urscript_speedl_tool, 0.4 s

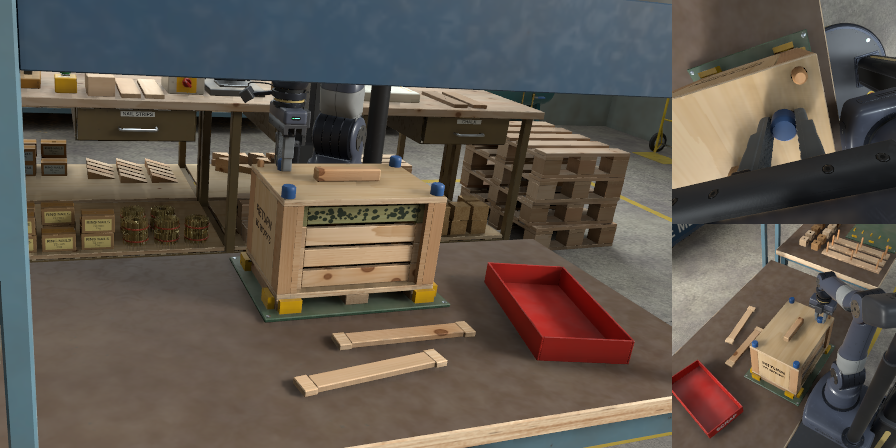R -69 396 1432, 0 100 0, -35 0 94, 26. Base. Camera 635, 3 34 94, 99 -10 0

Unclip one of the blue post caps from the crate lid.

speedl(in_tool([0.000, 0.000, 0.001, 0.00, 0.00, 0.00]), a=5)
rq_move(169)
set_base([0.000, 0.000, 0.000])
